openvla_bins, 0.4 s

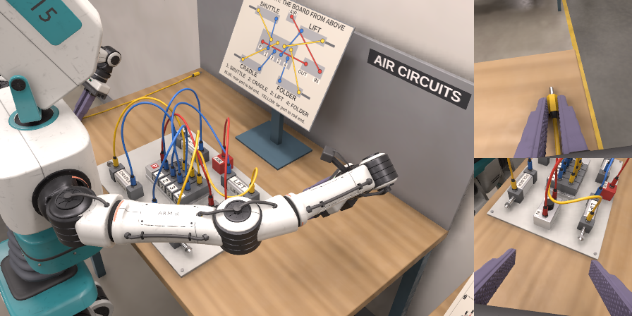R 144 118 1138, -52 35 78, 58 -52 63, 110. L -586 -144 1725, -52 84 14, -64 -49 59, 16. Base. Camera 1000, 0 -77 -64

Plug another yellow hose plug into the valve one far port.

128 128 128 128 128 128 219 132 121 120 128 133 128 1 128 128 128
